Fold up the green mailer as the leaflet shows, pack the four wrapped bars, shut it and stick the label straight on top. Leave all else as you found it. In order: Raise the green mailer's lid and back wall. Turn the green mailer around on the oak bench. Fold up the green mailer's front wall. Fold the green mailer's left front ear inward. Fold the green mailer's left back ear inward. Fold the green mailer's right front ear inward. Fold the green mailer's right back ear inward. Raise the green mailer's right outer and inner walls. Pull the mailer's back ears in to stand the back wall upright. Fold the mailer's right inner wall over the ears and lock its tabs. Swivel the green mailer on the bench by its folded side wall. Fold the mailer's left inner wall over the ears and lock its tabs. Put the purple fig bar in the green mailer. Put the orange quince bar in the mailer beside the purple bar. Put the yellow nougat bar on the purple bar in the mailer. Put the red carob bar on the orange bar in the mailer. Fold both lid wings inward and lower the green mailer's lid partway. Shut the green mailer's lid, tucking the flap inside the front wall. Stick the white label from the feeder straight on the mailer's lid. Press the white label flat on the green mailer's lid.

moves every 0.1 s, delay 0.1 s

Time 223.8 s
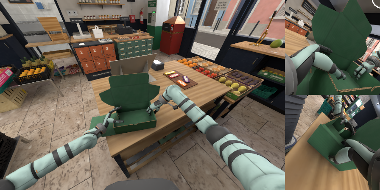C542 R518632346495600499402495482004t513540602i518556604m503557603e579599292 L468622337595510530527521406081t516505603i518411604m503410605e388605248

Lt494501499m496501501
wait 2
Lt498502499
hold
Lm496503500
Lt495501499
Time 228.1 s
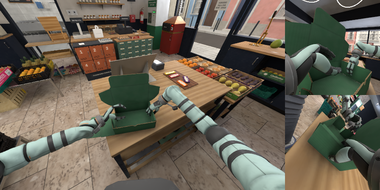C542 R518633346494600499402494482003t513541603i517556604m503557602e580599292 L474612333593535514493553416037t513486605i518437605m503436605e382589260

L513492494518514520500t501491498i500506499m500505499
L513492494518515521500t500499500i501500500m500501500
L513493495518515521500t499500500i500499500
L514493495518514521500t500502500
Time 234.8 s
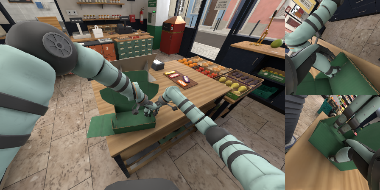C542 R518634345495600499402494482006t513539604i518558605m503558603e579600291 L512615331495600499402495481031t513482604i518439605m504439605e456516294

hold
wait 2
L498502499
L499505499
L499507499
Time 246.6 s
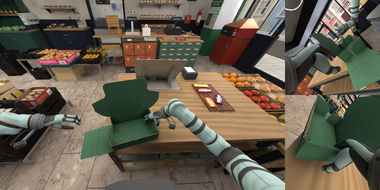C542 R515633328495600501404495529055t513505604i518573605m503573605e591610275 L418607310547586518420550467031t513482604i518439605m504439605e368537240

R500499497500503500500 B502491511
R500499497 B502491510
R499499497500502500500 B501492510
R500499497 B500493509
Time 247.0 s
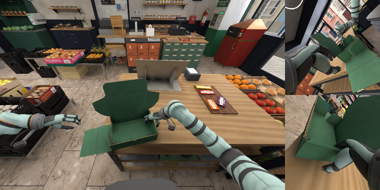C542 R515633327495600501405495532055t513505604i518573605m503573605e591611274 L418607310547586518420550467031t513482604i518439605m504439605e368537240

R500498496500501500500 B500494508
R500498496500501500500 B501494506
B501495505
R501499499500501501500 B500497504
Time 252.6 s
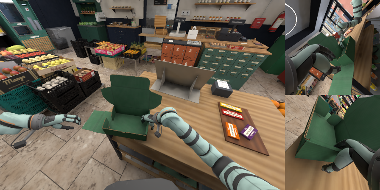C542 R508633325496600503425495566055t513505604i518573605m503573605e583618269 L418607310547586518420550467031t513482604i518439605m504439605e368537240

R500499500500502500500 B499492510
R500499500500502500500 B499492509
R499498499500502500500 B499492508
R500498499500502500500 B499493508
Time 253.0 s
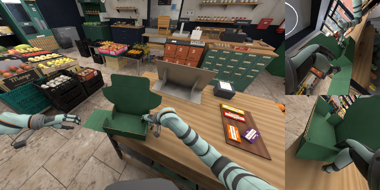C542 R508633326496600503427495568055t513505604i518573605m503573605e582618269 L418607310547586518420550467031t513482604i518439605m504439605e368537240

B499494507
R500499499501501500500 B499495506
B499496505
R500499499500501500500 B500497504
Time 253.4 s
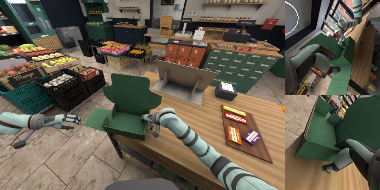C542 R507633326496600504429495570055t513505604i518573605m503573605e581618269 L418607310547586518420550467031t513482604i518439605m504439605e368537240

B500498503
R500498500 B500498502
hold
hold
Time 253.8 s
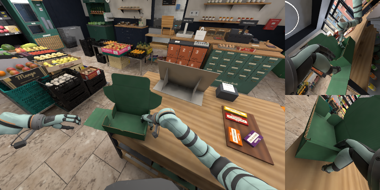C542 R507633326496600504429495570055t513505604i518573605m503573605e581619269 L418607310547586518420550467031t513482604i518439605m504439605e369537240

hold
R501499499
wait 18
Lt500502501i499497501m500502499
Lt500509501i498489502m500513491
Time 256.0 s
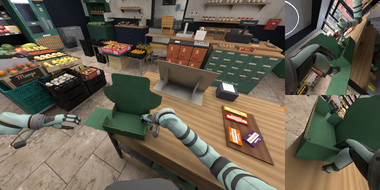C542 R507633326496600504429495570055t513505604i518573605m503573605e581619269 L418607310547586518420550467031t513482604i518439605m504439605e368537240

Lt500519501i497482501m501523475
Lt500523499i496477498m501520465
Lt500520498i496482497m501512470
Lm501503483
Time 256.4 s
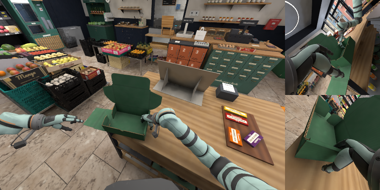C542 R507633326496600504429495570055t513505604i518573605m503573605e581619269 L418607310547586518420550467050t512502605i514417606m505462576e368537240

Lm501502493
Lm500500495
Rt500502500i500498500m500498500 Lt500496501i500502501
R501498499500495500500t500505500i500495500m500495500 L500501503501500499500t500491499i500507501m500499498
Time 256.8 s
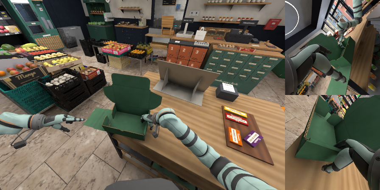C542 R507633326496600504429495570055t513505604i518573605m503573605e581619269 L418607310547586518420550467060t513510603i512411604m505464564e368537240

R502498499500489500500m500495500 L500505508501500498500t500487494i500512496
R502499499500486501500t500505500i500495500m500495500 L500507510501500497500t500487488i500512492
R502498499500486501500t500505500i500495500m500495500 L499507510501500497500t500489488i500512487
R502498499500486501500i500495500m500495500 L499507510502500497500t501489491i501510490
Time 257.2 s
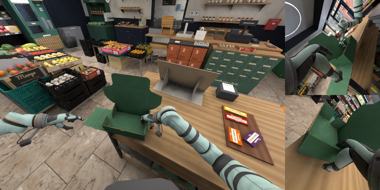C542 R507633326496600503419494558045t513510604i518568605m503568605e584617270 L417610314550584519422554468037t513494597i513426599m505463563e369539244

R502498499500486501500t500504500i500495500m500495500 L499506510502500497500t500494496i501509494
R501498498500486501500t500504500i500495500m500495500 L499506510502500498500t500498498i500503498
R502498498501486500500t500504500i500495500m500495500 L499506510502499498500t500497500i500503500
R502498499500486501500t500504500i500495500m500495500 L499507510501499497500t500496499i500502499m500500499
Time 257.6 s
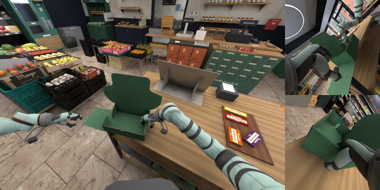C542 R508633325494600503408494539034t513515604i518562605m503561605e586613273 L417614319554581521424558470026t513487591i513435591m505463563e370544250

R502498499500486501500t500504500i500495500m500495500 L499507510501500497500t500499500i500501500m500501500
R502498499500491500500t500504500i500495500m500495500 L499507510502500497500t500500499i500502500m500500499
R501499499500497500500t500504500i500495500m500495500 L499506510502500497500t501496499i501507498m500500498
Rt500504500i500495500m500494500 L499506510501499498500t501500500i500501500m500499500
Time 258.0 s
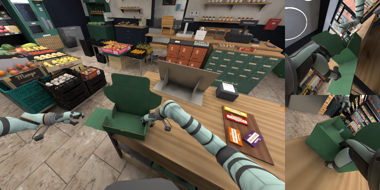C542 R508633325493600502403493523024t513519605i518556605m503555605e588611276 L416617323558578523427562471022t513485590i513437591m505464562e371549255

Rt500505500i500495500m500494500 L500507510501499498500t500497500i500504499m500500499
Rt500505500i500495500m500494500 L500507509502500497500t500502501i499496501m500500501
Rt500505500i500494500m500499500 L499506509502500497500
Rt500505500i500494500 L500504506m500500501
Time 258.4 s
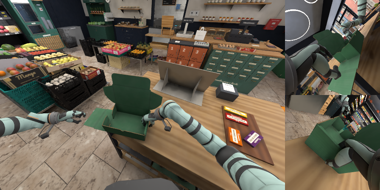C542 R508633325493600502403493523014t513524605i518551606m503550606e588611276 L415621328561575524430566472019t513483590i514440591m505463561e373555260

Rt499505500i500494500 L501501502
Rt499505500i500499500
Rt500506498i500494498m500497499
Rt502514495i499490495m500494497
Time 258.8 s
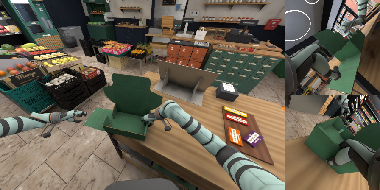C542 R508632325493600502403493523008t513528605i518547606m503550606e588611276 L415622330562574525431567472022t514485591i513437591m505463562e374557261

Rt503520491i499484492m500492496
R501499499t502520491
R503499499t502520492i498484493m500494498
Rt502520492
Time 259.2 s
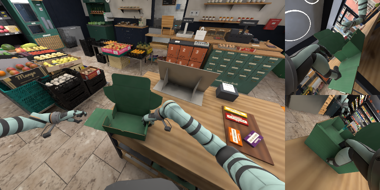C542 R508633325493600502403493523004t513529604i520545605m503547604e588611276 L415622330562574525431567472022t514485591i513437591m505463562e374557261

hold
hold
R503499501500499500500
R506499504500498500500
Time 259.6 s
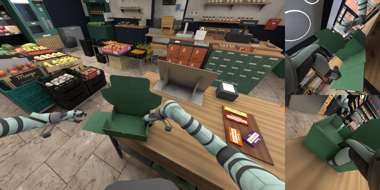C542 R509633325493600502403493523004t515528604i524544605m503546604e588611276 L415622330562574525431567472022t514485591i513437591m505463562e374557261

R510499508500496500500
R514499512500495500500e501496504 L501498499
R517499514500495500500
R518499515500494500500t502522491i493486493m501494497
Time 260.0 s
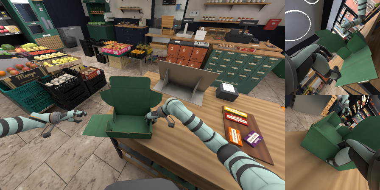C542 R513633330493600501402493518004t514528604i523543605m503547605e589609277 L415622330562574525431567472022t514485591i513437591m505463562e374557261

R518499516500494500500
R517499516500494500500
R516499515500494500500
R515499513500495500500t506521491i499486493
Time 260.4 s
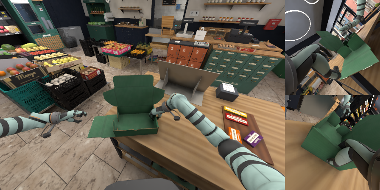C542 R520633337493600501401493508004t512529604i517544605m503548605e590606281 L415622330562574525431567472022t514485591i513437591m505463562e374557261

R511499509500497500500
R507499505
R504499502501499500500
Ri496485493m500492497
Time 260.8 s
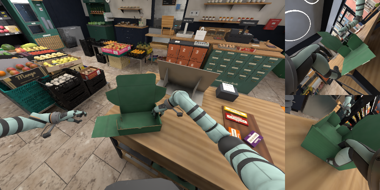C542 R524633341493600500400493504004t513529604i520544605m504548605e591603283 L415622330562574525431567472022t514485591i513437591m505463562e374557261

R501499499500500500500
hold
Rt504516494i498488495m501494497
Rt502506499i500496499m501498499
Rt501500500i501501500m500501500
Rt500499500i501501500m500502500
Rt501499500i501502500m500502500
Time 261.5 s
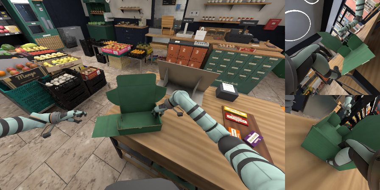C542 R524633341493600500400493503007t513527605i519546606m503549605e591603283 L415622330562574525431567472022t514485591i513437591m505463562e374557261

Rt501498500i500502500m500502500
Rt501495500i500507500m500506500
Rt500488500i500516499m500511500
Rt500485500i499519499m500514500
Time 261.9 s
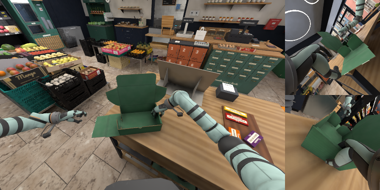C542 R524633341493600500400493503015t513524604i519550606m503553605e591603283 L415622330562574525431567472022t514485591i513437591m505463562e374557261

Rt500483500i499519500m500516500
Rt500488500i499513500m500514500
Ri499507500
Ri499503500
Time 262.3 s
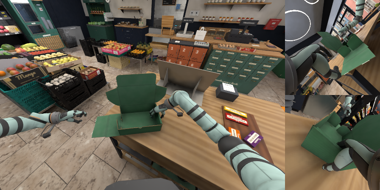C542 R524633341493600500400493503051t513507605i519571605m503571606e591603283 L415622330562574525431567472022t514485591i513437591m505463562e373557261

hold
hold
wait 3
R501495499
R500481499 L504501495500499500500
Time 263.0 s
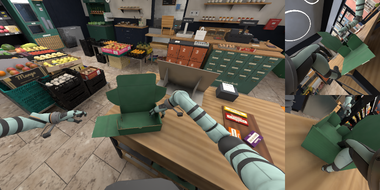C542 R524633341493600500400493503055t513505605i518573605m503573605e591603283 L415622330562574525431567472022t514485591i513437591m505463562e373557261

R500467499 L507503490500497500500
R500460499 L507503488500496500500
R496462498 L508504487500496500500
R483472495500498499500e491488515 L508504487500497500500
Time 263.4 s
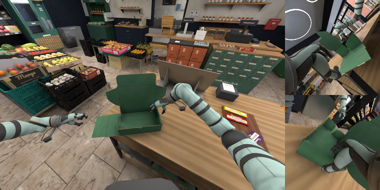C542 R524619341493600501400493504055t513505605i518573605m503573605e593597286 L417624326561574528432567469022t514485591i513437591m505463562e372556258

R470483491500496497500e481493516 L508504488500497500500
R461492489500495496500e474495517 L507504489500497500500
R459500489500494496500e471498515 L507504488500497500500
R469514490 L508504487500497500500
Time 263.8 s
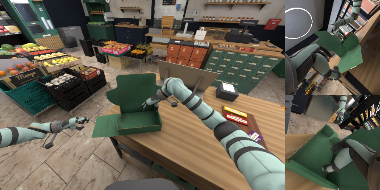C542 R510613337498600500400498497055t513505605i518573605m503573605e587593293 L421626321559574531434567466022t514485591i513437591m505463562e371556254

R482527493500498499500 L508503488500496500500
R493538496 L509503488500496500500
R499542499 L509503489500497500500
R501527499 L506502493
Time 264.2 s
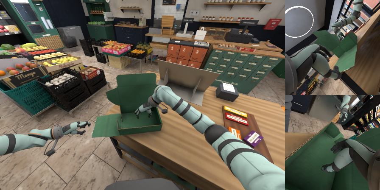C542 R502627335500600500400500494055t513505605i518573605m503573605e579598293 L424629316558574534436567462022t514485591i513437591m505463562e369556251

hold
hold
L500498499
Le501498503
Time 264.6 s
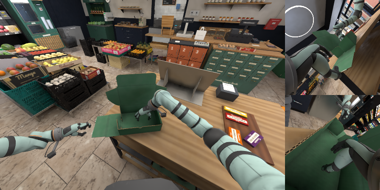C542 R502632335500600500400500494055t513505605i518573605m503573605e578601290 L424629315557574534436567461022t514485591i513437591m505463562e369556250

hold
hold
R502498499
hold
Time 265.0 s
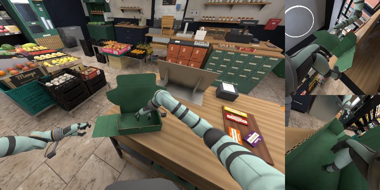C542 R502632335500600500400500494055t513505605i518573605m503573605e578601290 L424629315557574534436567461022t514485591i513437591m505463562e369556250

hold
hold
R500507499 L504517501
R499516499 L507533503
R499515499 L514527504
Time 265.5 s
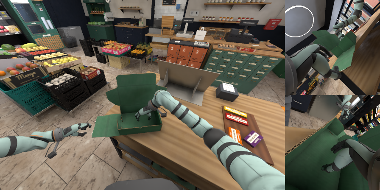C542 R503632335500600500400500494055t513505605i518573605m503573605e578602290 L424630316557574534436567461022t514485591i513437591m505463562e370559252

R500510499 L522513504
R502506499 L527503503
L527499502
L519493502499500502500
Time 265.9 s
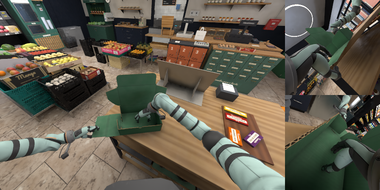C542 R502637335499600500400499494055t513505605i518573605m503572605e577604289 L432641318558574534437567461022t514485591i513437591m505463562e373567256

L511487503498500504500
L508483508498500504500
Rt500501500m500502501 L510483513498500504500t500499500
L511484517497500505500e505486514
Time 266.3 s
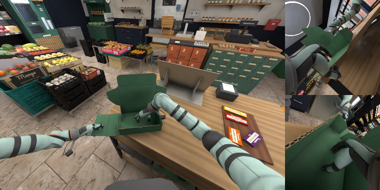C542 R502637336499600501400499494055t513504604i517572605m503571605e577604290 L439637320554577533434563460023t513485591i513437591m505463562e373564258

Rt499503500i502503500 L511485519497500505500
Rt499504500m500504501 L510481518498500503500
R500505498 L509476516
Rt499505500i501502500m501504501 L511473516
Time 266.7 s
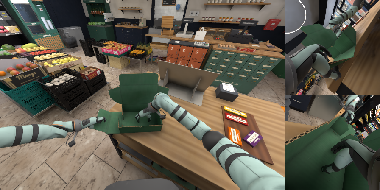C542 R502637336499600501400499495056t513503604i517572605m503571605e577604289 L442630327549582530430557457023t513485591i513437591m505463562e374557262

Rm502504501 L514472516
Rt499505500i501501500m502505501 L518472512
Rt499506500 L523474507t500498499
L525477504
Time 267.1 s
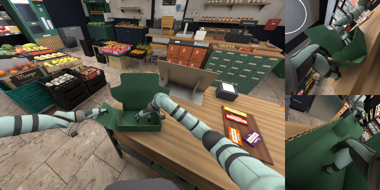C542 R502637336499600501400499495057t513504604i518574605m503572605e577604289 L446620332549582530430557457023t513486591i513437591m505463562e375552265

L524481502
Rt500506500 L516488502
Ri500499501m501503502 L506495501t501497499
Rt500506501
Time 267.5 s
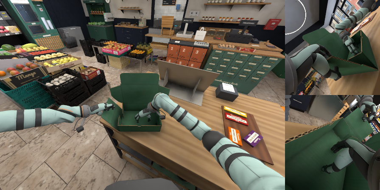C542 R502637336499600501400499495057t512504604i519575605m503574605e576604289 L455612334549582530430557457023t513486591i513437591m505463562e376550267

Rt500506501 Lm500501501
Ri499499500 L502498503500501500500
Rm501503501 L512494515500507500500
Rt501505500m500499500 L523491525500512500500t500496499m499502500
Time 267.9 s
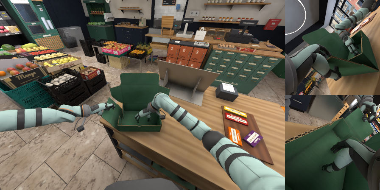C542 R502637336499600501400499495055t512506605i518574606m503573605e577604289 L456611334549582529429557458023t514486591i513437591m505463562e377550268

Rt502511499i500495500m500496500 L529491520500509500500
Rt502518498i500491500m500493499 L529492508
Rt502517498 L518494501t501495498
Rt501509500m501498500 Lm500502499
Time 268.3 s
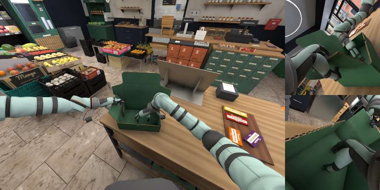C542 R502637336500600501400500495049t512510604i517571606m503571605e576604289 L467609341552582524425557467025t512487591i513437591m505463564e386546279

Rt501498501i501498500 L504497499t503492497
Rt500490501i501502500m500500501 L499498499500500499500m500502498
Rt500483501i501509500m500505501 L479503500t503492496m501502498
Rt499481500i501511500m500505500 L458509500t504492496m501503498
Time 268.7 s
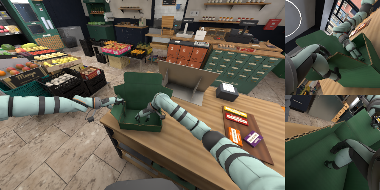C542 R502637335499600500400499494034t513520604i517565605m504569605e577604289 L468609341552582523425557467025t512487592i513437591m505463564e386547279

Rt499479500i501512500m500506500 L451518499t503493496m501502498e492502491
Rt499479499m500506500 L453522499m500502498e495507495
Rt500482498i500504499 L455511500499500501500t501497499
Rt500485498 L457498500t499501501m500499500
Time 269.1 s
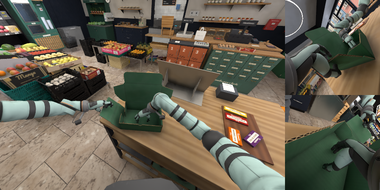C542 R502637335500600500400500494051t513510604i518576605m504572605e577604289 L451615341552582524425558467017t515481588i513437591m506465562e383548275

Rt500499500i499500500m499504501 L460492498501500497500t498504503
Rt500508501i499498500 L464491494504500491500t498505503m500498501
Rt500511502i499496501m499502502 L468494491507500485500
Rt500512501i500495501 L473497491508500481500
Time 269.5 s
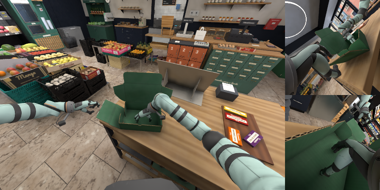C542 R502637335499600501400499494068t512496603i518579605m504575604e576604289 L430614340557578525428562469019t514482590i513436591m506464562e378548269

Rt500511501i500496501m499501502 L484498494505500487500
Rt501511500i500496500
Ri500496500
Rt501509500i500496500
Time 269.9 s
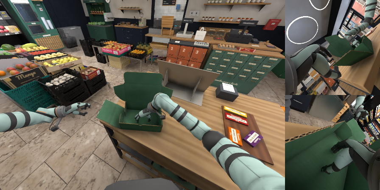C542 R502637335499600501400499494060t512502604i518576605m503573605e577604289 L422613337570565531441576474021t514484591i513436591m505463562e376554267

Ri500497500
Rt501507500m499501502
Lt500501501i500499502m500500501
Lt500505506i500494508m499499510
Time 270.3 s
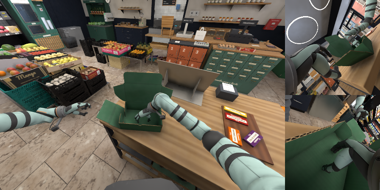C542 R502637335499600501400499494053t513507604i518572605m503574605e577604289 L423613337570565531441576474022t514484591i513436591m505463562e376554267

Ri500501500 Lt500513512i501484513m499491527
Ri500502500 Lt502521512i502481511m498467539
Rt500503500 Lt500521507i504484505m499450532
Rm499501501 Li503493501m499455517
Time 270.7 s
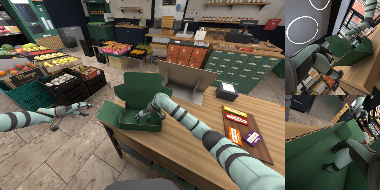C542 R502637336499600501400499494052t513508604i518572605m503573605e577604289 L423613338570565531441576474045t514496602i514421604m504456589e376555267

Rt500502501 Lt498506499i503497500m500474503
Rt500501501 Lt498502499i501497499m500490499
hold
Rt500500501 Lm500499500
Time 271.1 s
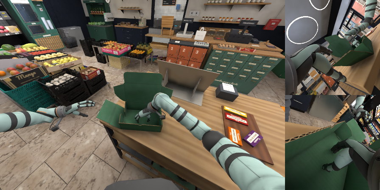C542 R502637335499600501400499494052t513508605i518573605m503573605e577604289 L423613338570565531441576474081t513509603i518412604m503411605e376554267

Lt500501500i500499500
Rt500499500
hold
Rt500498499
Rt500498499m499502501
